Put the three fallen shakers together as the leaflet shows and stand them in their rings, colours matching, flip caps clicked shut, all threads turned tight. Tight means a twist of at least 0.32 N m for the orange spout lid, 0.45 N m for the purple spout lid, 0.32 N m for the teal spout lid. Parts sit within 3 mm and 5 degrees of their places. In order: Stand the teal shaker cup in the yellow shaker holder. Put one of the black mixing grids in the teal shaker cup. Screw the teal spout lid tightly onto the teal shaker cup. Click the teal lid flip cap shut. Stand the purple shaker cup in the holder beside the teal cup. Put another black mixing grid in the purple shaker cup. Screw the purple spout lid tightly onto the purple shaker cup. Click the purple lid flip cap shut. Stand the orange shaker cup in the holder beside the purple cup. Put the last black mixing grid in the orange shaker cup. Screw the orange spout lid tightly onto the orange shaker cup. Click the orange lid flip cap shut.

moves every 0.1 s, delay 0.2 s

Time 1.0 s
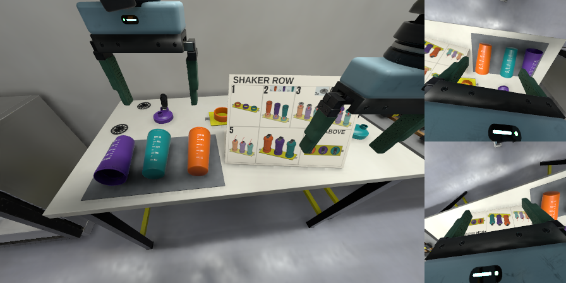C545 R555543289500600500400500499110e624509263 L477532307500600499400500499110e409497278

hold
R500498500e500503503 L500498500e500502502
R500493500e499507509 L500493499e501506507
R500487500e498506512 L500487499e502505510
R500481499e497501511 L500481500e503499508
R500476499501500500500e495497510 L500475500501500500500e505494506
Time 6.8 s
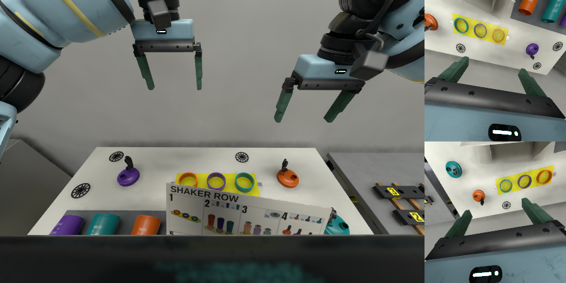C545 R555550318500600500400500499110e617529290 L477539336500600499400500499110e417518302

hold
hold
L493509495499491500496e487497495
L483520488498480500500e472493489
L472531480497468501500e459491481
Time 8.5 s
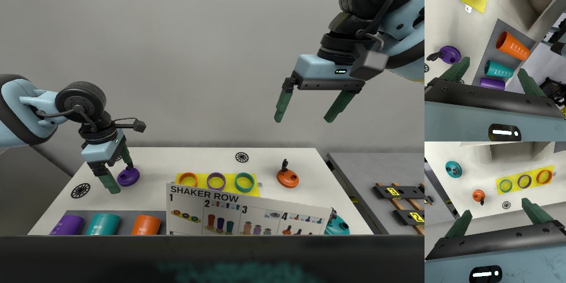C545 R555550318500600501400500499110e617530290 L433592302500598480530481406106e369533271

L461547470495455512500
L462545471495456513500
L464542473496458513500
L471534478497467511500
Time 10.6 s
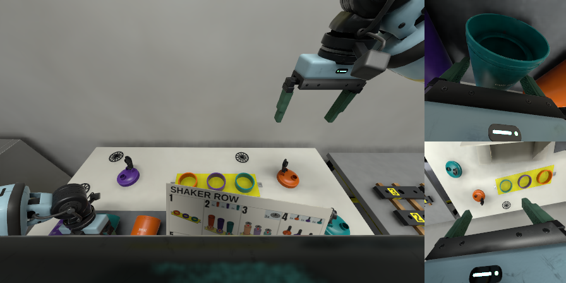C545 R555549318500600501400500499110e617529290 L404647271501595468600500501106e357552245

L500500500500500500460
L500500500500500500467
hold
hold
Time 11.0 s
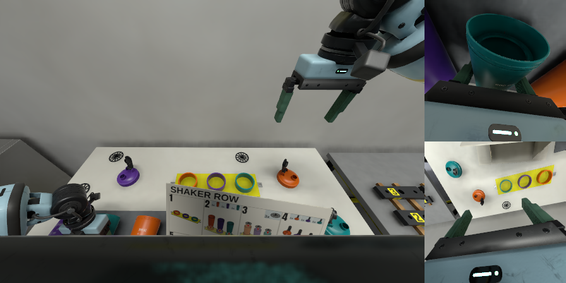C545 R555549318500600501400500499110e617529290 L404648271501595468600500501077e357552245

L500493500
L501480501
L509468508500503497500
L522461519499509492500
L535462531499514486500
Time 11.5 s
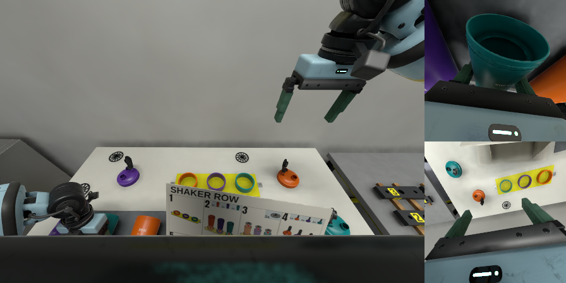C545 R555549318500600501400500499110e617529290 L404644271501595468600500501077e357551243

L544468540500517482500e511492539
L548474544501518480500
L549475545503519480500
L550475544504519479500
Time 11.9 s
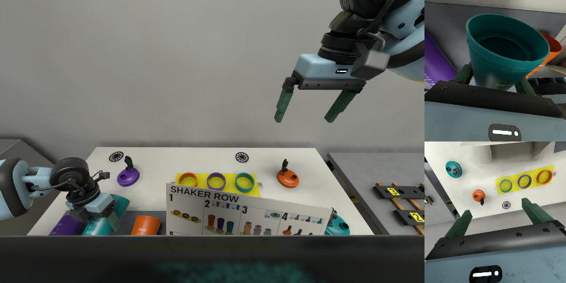C545 R555549318500600501400500499110e617529290 L417628283512594467597481483077e359549252

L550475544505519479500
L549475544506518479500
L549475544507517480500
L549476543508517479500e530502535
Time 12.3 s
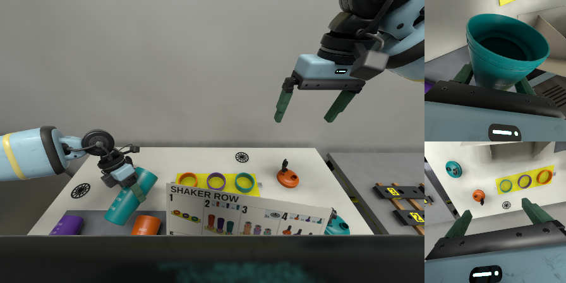C545 R555550318500600501400500499110e617529290 L438618302530589465578456455077e368548271

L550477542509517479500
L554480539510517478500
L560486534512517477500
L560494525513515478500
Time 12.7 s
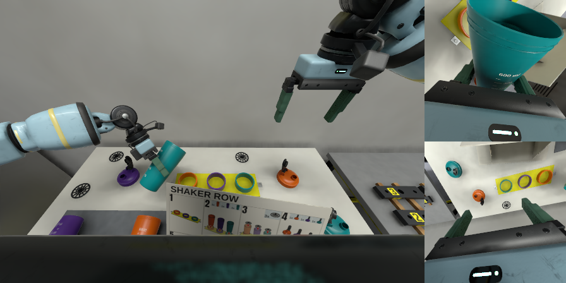C545 R555549318500600501400500499110e617529290 L460607321548580464547443433067e381549287

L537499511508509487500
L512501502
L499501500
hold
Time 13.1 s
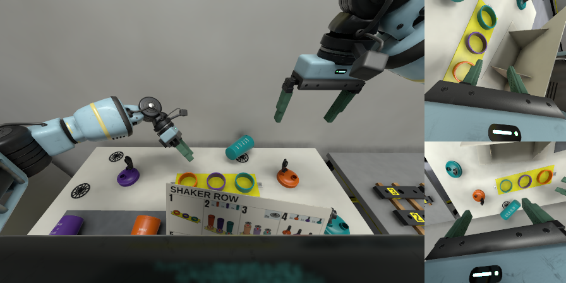C545 R555550318500600500400500499110e617530290 L482603332561570464514445418055e395556297

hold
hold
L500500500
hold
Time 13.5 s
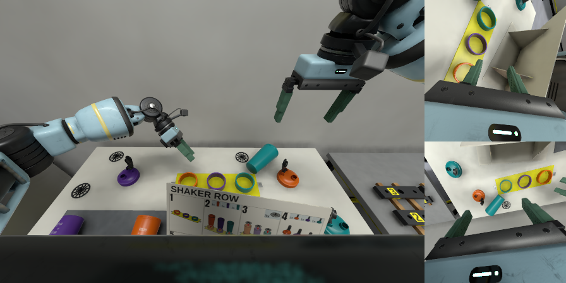C545 R555550318500600501400500499110e617529290 L482603332562570464514445417055e395556297

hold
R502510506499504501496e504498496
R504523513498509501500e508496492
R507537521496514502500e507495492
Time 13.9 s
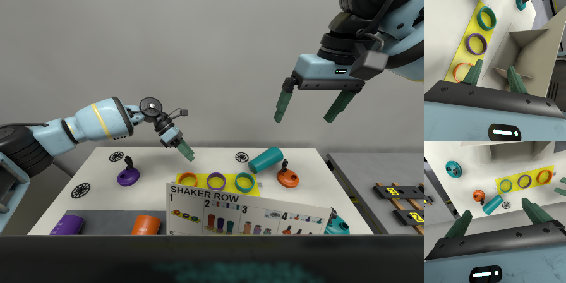C545 R555550318500600501400500499110e617530290 L482603332562570465515445417055e395556297

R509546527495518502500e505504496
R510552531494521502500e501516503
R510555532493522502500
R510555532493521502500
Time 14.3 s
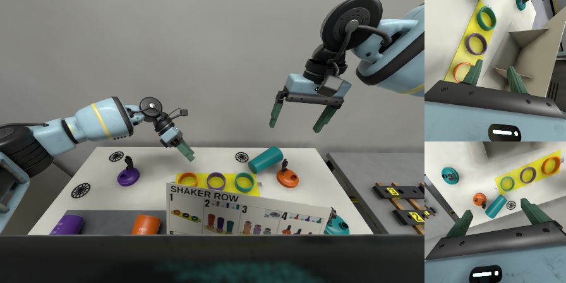C545 R557564327497600495402498518106e620529287 L482603332562570465515446417055e395556297

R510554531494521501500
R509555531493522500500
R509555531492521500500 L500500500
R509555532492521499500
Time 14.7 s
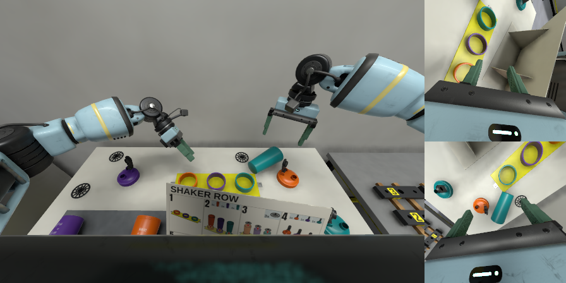C545 R562587340492599486413500548106e617540291 L482603332562570465515445417055e395556297

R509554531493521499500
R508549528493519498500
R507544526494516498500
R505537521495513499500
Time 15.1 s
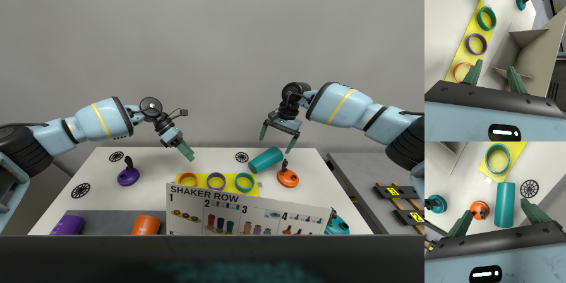C545 R566611353487596477432508573106e608551298 L482603332562570465515445417055e395556297

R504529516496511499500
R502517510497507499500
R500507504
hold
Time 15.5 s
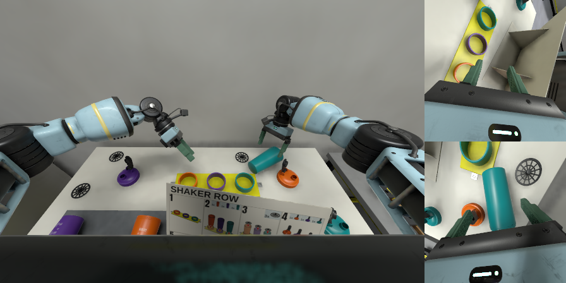C545 R569627362483594472449516584106e592560304 L482603332562570465515445417055e395556297

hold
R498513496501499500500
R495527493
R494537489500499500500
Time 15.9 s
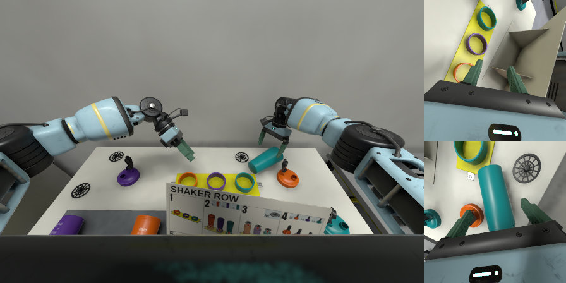C545 R569629364483594471451518585106e589561305 L482603332562570465515445417055e395556297

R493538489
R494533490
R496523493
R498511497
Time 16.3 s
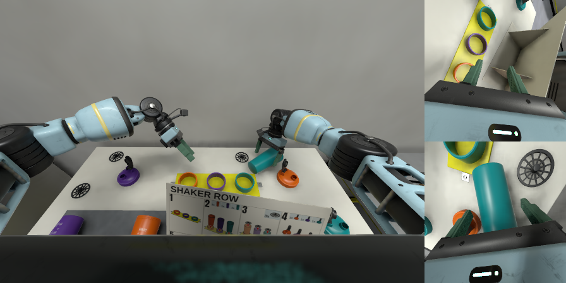C545 R567643359484594471450517585106e589568303 L482603332562570464515445417055e395556297

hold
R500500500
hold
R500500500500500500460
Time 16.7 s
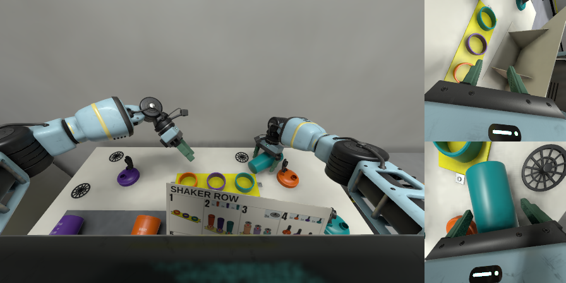C545 R566649358484594471450517585106e589571303 L482603332562570465515445417055e395556297

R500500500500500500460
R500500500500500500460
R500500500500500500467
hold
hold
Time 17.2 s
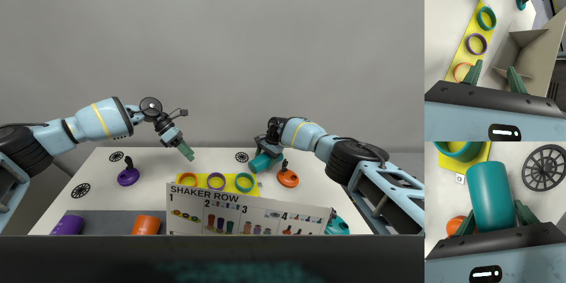C545 R566649358484594471450517585075e589571303 L482603332562570465515445417055e395556297

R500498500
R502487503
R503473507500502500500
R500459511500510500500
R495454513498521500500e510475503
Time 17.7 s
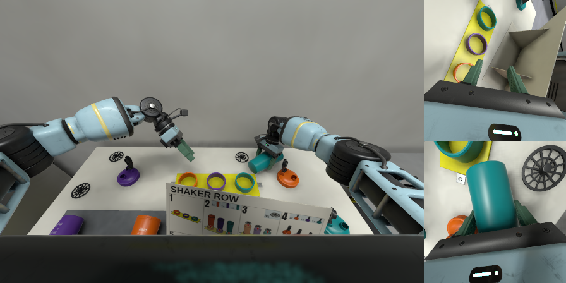C545 R566647358484594471450517585075e589570303 L482603332562570464515445418055e395556297

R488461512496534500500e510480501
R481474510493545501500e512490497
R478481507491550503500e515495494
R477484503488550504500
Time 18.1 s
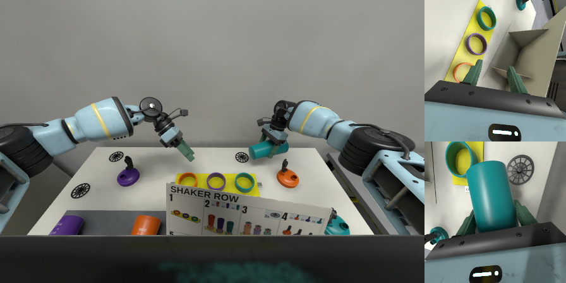C545 R564629363476594475478520596075e594561303 L482603332562570464515445418055e395556297

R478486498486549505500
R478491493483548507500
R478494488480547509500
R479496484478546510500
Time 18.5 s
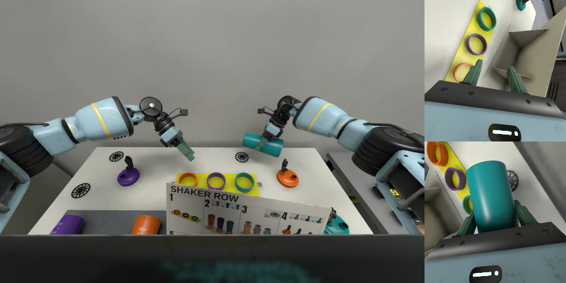C545 R554623365456589486545536582075e601559301 L482603332562570465515445417055e395556297

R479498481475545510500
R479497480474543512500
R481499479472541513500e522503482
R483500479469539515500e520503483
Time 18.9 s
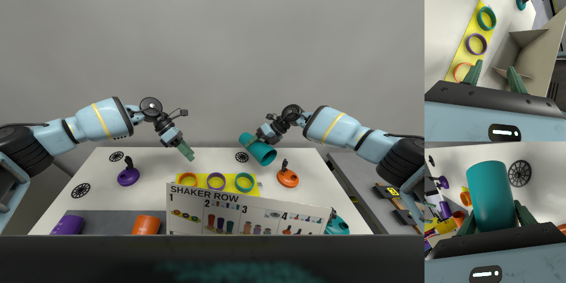C545 R545620358438578496576561521075e612562293 L482603332562570465515445417055e395556297

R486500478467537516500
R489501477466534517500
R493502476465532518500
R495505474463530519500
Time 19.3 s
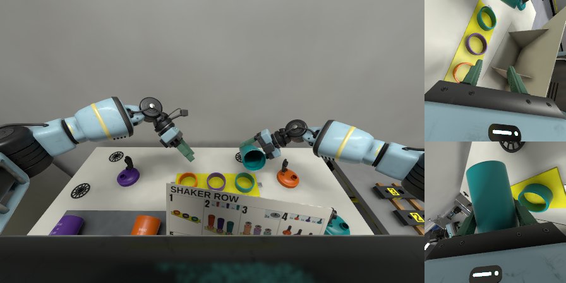C545 R537620348423564505553568449075e621563285 L482603332562570464515445418055e395556297

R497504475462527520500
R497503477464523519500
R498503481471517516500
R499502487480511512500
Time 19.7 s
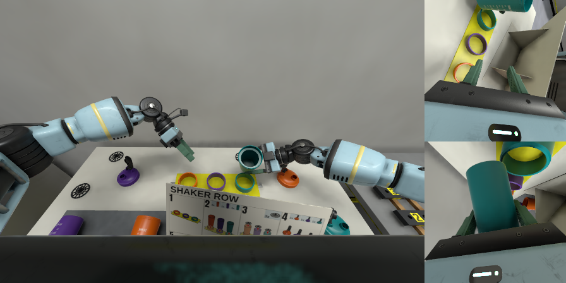C545 R534621338412545513504534406075e628568276 L482603332562570465515445417055e395556297

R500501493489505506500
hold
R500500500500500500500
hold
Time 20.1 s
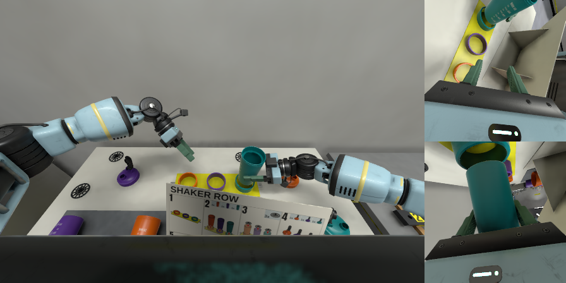C545 R534622332408534517482501402075e631571270 L482603332562570465515445417055e395556297

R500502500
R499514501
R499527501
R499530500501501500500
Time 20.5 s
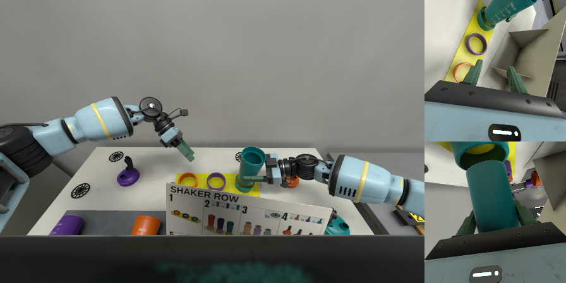C545 R534623332408534517482501402075e630571270 L482603332562570465515445417055e395556297

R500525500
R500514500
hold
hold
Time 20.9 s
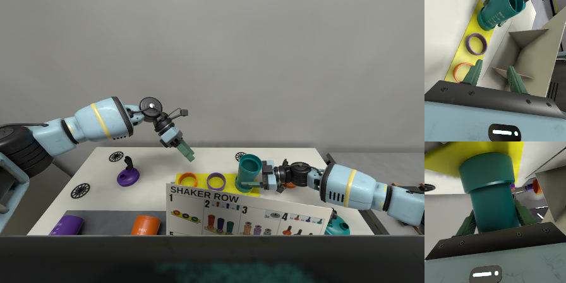C545 R533634332408534518482502402075e627578270 L482603332562570465515445417055e395556297

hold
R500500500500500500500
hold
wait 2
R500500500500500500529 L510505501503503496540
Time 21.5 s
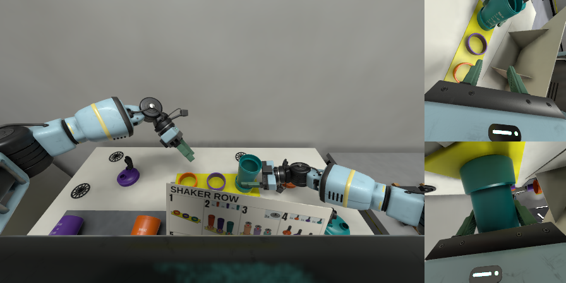C545 R533634332408534518481501402075e627579270 L482603332562570464515445418055e395556297

L521511502507506492540
L534518503511509487540
L543522505514512483531
L549526505516513481500
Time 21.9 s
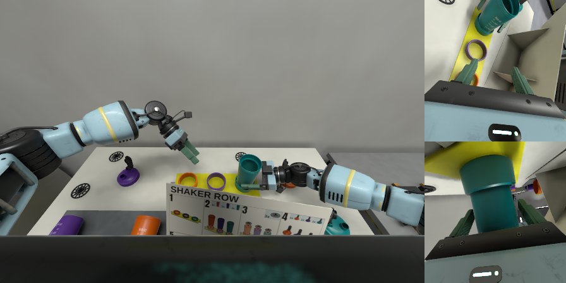C545 R533634332408534518481501402102e627579270 L488606333565567465505451413080e397559298

L552527505518513480500
L551527505519511481500
R502499500 L546524504518509482500
R512496497 L536519503514507486500
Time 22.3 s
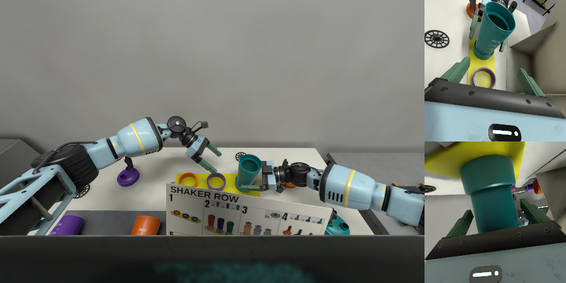C545 R533634332408534518481501402104e627579270 L509617335576555467476476406104e411573300

R525491494500500499500 L525513503510504491500
R537481492499500497500 L513506502506502495500
R541469493499500495500 L504502500
R529459497498499490500
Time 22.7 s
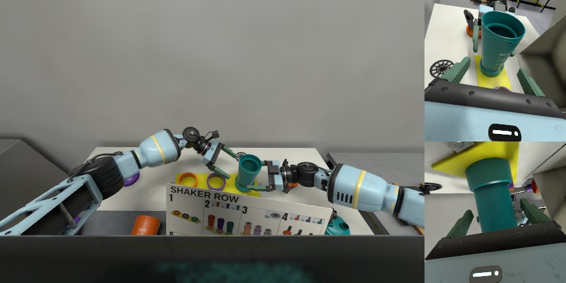C545 R541631330408535518481501402104e630576267 L523624336583547469465499406104e425584299

R512454501497499485500
R499456512496499481500
R494463524495499479500
R490471535495500478500
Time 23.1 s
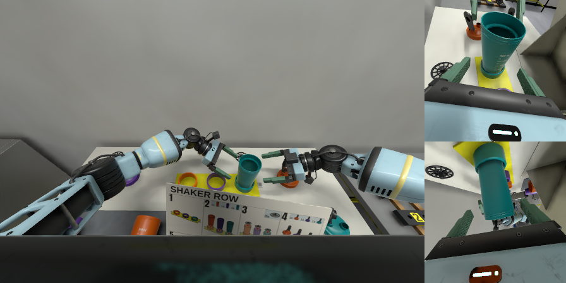C545 R551614330416551516482501402104e638560262 L523624337583547469465500406104e426584299

R487481548496500477500
R484494557496500476500
R483508559495500475500
R485522555495501474500
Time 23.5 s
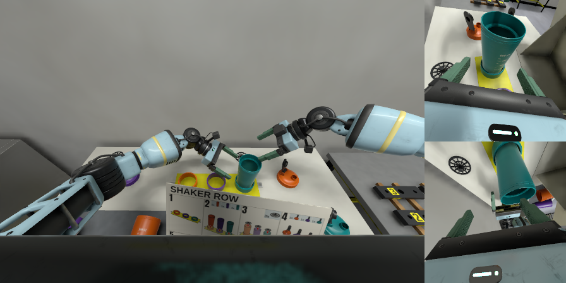C545 R546603347437577512483501401104e630546278 L523624337583547469465500406104e426584299

R489539544495501474500
R494551532496500474500
R498559518496500476500
R500559509496500479500
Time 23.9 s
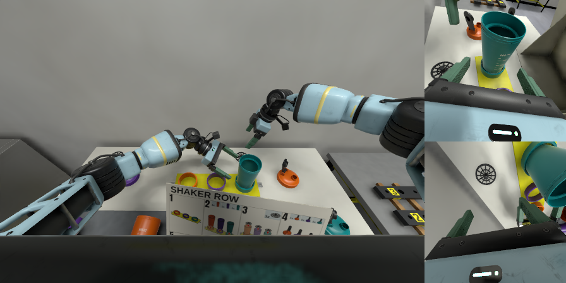C545 R541615368470595505482500402104e602542301 L523624336583547469465500406104e426584299

R502548503497500484500
R501533500499500490500
R501517499500500495500
hold
